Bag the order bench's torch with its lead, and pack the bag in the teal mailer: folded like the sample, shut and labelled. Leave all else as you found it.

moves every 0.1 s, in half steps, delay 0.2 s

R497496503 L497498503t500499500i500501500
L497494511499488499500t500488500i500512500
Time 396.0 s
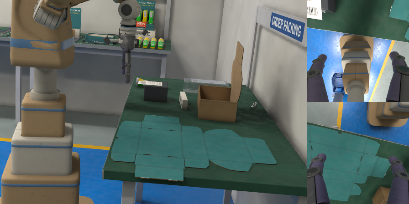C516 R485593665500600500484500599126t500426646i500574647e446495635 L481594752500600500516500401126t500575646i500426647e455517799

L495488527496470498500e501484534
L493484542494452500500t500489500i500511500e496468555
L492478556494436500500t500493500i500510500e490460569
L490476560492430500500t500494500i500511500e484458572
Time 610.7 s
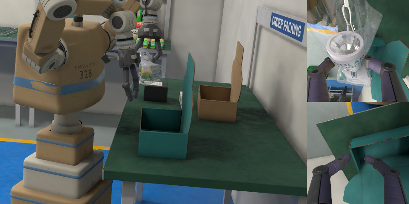C516 R495597612520598494528500596028t500477646i500521646e437525586 L506585689504597476599500514031t500509645i500462646e497516764

B503489500
B503490500
B503490500
B503490500
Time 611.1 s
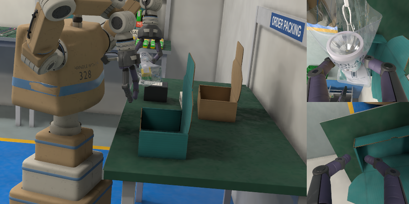C516 R495597608520598494528500596028t500477646i500521646e437525582 L506585685504597476599500514031t500509645i500462646e497516760

B502490500
B502490500
B503490500
B503491500
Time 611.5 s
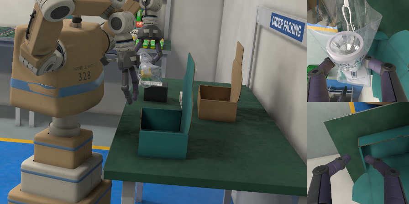C516 R495597603520598494528500596028t500477646i500521646e436525577 L506585680504597476599500514031t500509645i500462646e497516755

B502492500
B502493500
B502493500
B502494500
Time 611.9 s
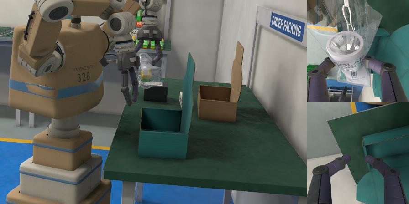C516 R495598599520598494528500596028t500477646i500521646e436525573 L506585676504597476599500514031t500509645i500462646e497516751

B501495500
B501496500
B501496500
hold
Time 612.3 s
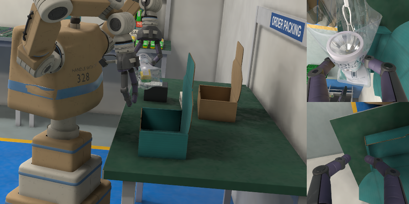C516 R495597597520598494528500596028t500477646i500521646e436525570 L505585674504597476599500514031t500509645i500462646e497516748

hold
B500499500
hold
B501498500
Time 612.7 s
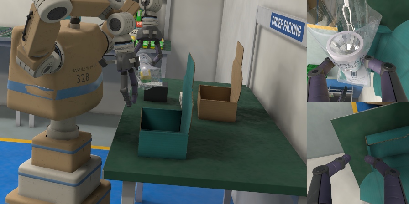C516 R495597596520598494528500596028t500477646i500521646e436525569 L505585673504597476599500514031t500509645i500462646e497516747

B501496500
B502495500
B502494500
B502493500
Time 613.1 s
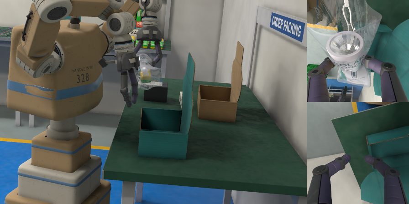C516 R495597595520598494528500596028t500477646i500521646e436525568 L505585672504597476599500514031t500509645i500462646e497516746

B502492500
B502491500
B503490500
B503490500
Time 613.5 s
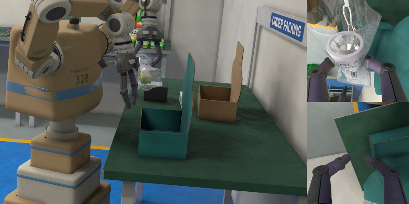C516 R495597592520598494528500596028t500477646i500521646e436525565 L505585668504597476599500514031t500509645i500462646e497516743

B503490500
B502490500
B502490500
B503490500
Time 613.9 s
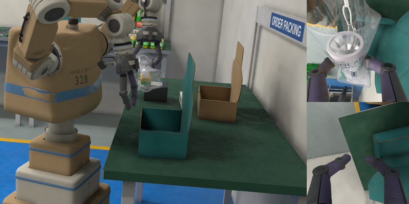C516 R495597587520598494528500596028t500477646i500521646e436525561 L505585664504597476599500514031t500509645i500462646e497516739

B503491500
B502492500
B502493500
B502493500
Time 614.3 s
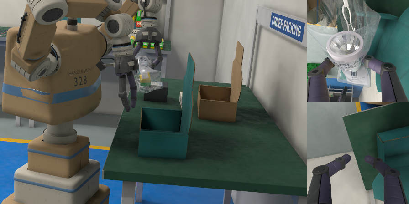C516 R494598582520598494528500596028t500477646i500521646e436525556 L505585659504597476599500514031t500509645i500462646e497516734

B502494500
B501496500
B501497500
hold
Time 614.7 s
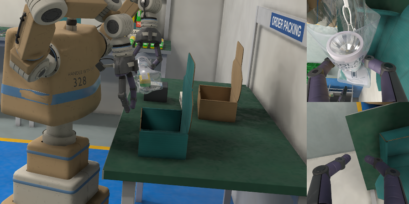C516 R494597580520598494528500596028t500477646i500521646e436525553 L505585657504597476599500514031t500509645i500462646e497516731

hold
hold
L512500486500504500500
L525504469501508499500
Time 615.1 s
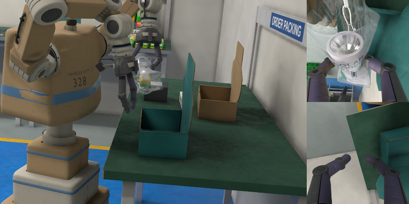C516 R494597579520598494528500596028t500477646i500521646e436525552 L505585656504597476599500514031t500509645i500462646e497516730

L539508454503510500500
L546512444503512500500
L548518443503514500500
L543528449501512499500
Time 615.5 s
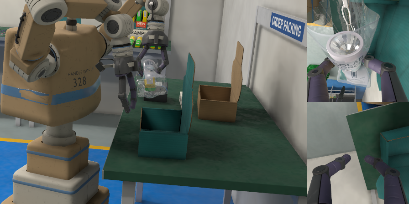C516 R494597579520598494528500596028t500477646i500521646e436525552 L512586648502598478600500508031t500509645i500462646e497517722

L528544469499506499500
L515560486499504499500
L507570496
L503572497
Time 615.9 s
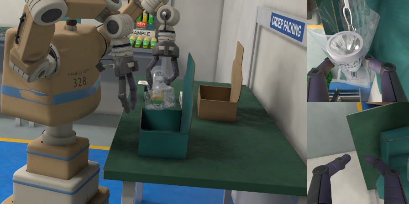C516 R494597579520598494528500596028t500477646i500521646e436525552 L520595639500598479600500501031t500509645i500462646e498523709

L500572500
L501568501
L500558503497500500500
L500550503e518524499
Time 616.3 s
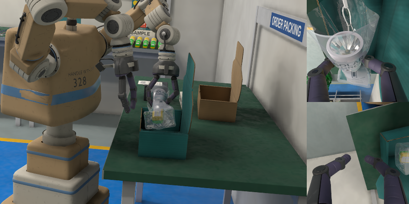C516 R494597579520598494528500596028t500477646i500521646e436525552 L521611638500598479600500500031t500509645i500462646e505530707

L500540506497500500500
L498534507494500500500
L498534507494498500500
L498534507494500500500
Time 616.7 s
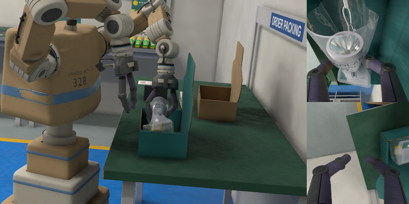C516 R494597579520598494528500596028t500477646i500521646e436525552 L521622638500597478600500500031t500509645i500462646e509536707

L498534507494500500500
L500532508
L498532507496500501500
L498532504494500500500
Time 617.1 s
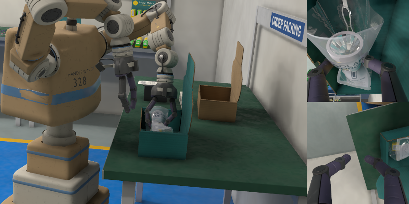C516 R494597579520598494528500596028t500477646i500521646e436525552 L521630639500597474600500501031t500509645i500462646e513541709

L500526506
L500520506497500500500
L498510504
hold
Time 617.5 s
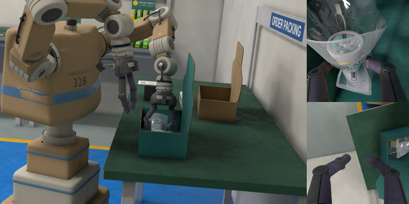C516 R494597579520598494528500596028t500477646i500521646e436525552 L521637639500596472600500501031t500509645i500462646e516545710

hold
hold
hold
hold
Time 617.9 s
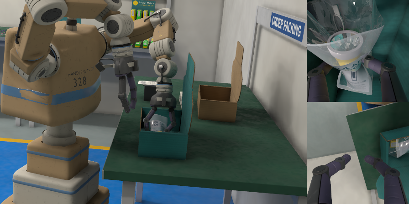C516 R494597579520598494528500596028t500477646i500521646e436525552 L521638640500596471600500501031t500509645i500462646e517547710

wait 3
L499498501t500491495i500528494
Lt500513500i500513498
Lt500527501i500502500
Lt500525500i500497500
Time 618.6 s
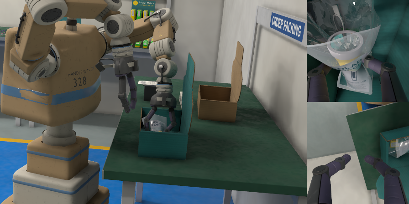C516 R494597579520598494528500596028t500477646i500521646e436525552 L521638640500596471600500501031t500509645i500462646e517547710

Lt500521500
Lt500509500
Lt500502500
Lt500498500
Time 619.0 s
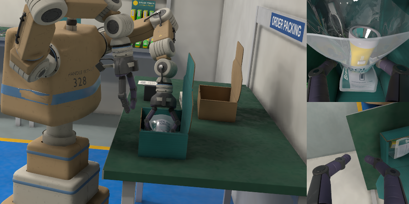C516 R494597579520598494528500596028t500477646i500521646e436525552 L521638639500596471600500501057t500537646i500463646e517547710

hold
hold
hold
L498494504
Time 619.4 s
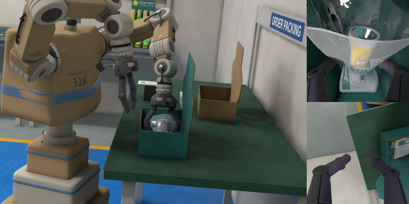C516 R494597579520598494528500596028t500477646i500521646e436525552 L521638639500596471600500501060t500539646i500462646e517547710

L498478504
L498458507
L497440511e487462518
L498428513497500500500e482454522
L497424511e483458523
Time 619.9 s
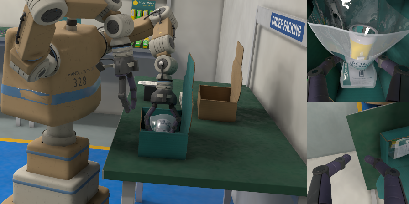C516 R494597579520598494528500596028t500477646i500521646e436525552 L521634640500596471600500501060t500539646i500462646e516544712

L498420513
L498420515500498500500
L500422524500494500500
L503436554501476501500
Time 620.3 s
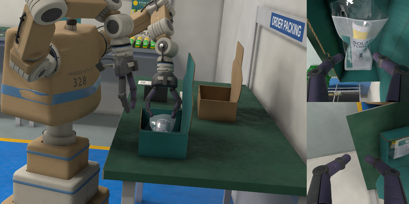C516 R494597579520598494528500596028t500477646i500521646e436525552 L521618642501595470600500501060t500539646i500462646e512534717

L508452582503458503500
L511468601504446504500e490480577
L514480607504440504500e487484577
L515486608506438503500
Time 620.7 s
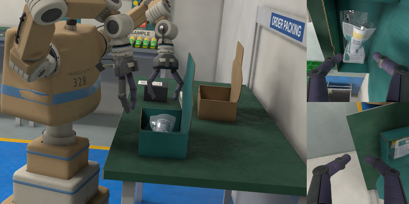C516 R494597579520598494528500596028t500477646i500521646e436525552 L522605653505595470598500518060t500539646i500462646e509527729

L515488608506440503500
L515486611507438505500
L515486611507438505500
L515486608507438505500e476498557
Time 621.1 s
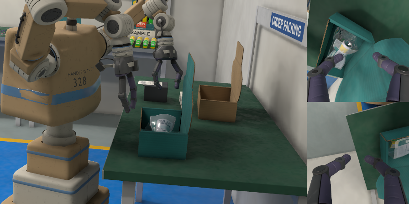C516 R494597579520598494528500596028t500477646i500521646e436525552 L526601676515596477581502559060t500539646i500462646e506525746

L515488608506438503500e475498553
L512490590506448503500e481500539
L510492570506460503500
L505494541504476502500
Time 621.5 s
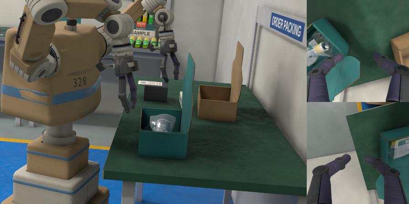C516 R494597579520598494528500596028t500477646i500521646e436525552 L529598699520597488546502589060t500539646i500462646e501525760

hold
hold
hold
hold
